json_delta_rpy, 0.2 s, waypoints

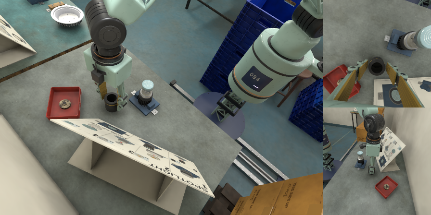R 823 -386 56, 0 0 -100, -17 99 0, 75. Base. Camera 1058 -59 678, -49 -23 -84, -66 73 19

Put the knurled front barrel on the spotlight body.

{"arm": {"position": {"x": 0.0, "y": 0.0, "z": -0.2}, "grip": 0.20}, "base": {"forward": 0.0, "left": 0.1, "turn_left": 0.0}}
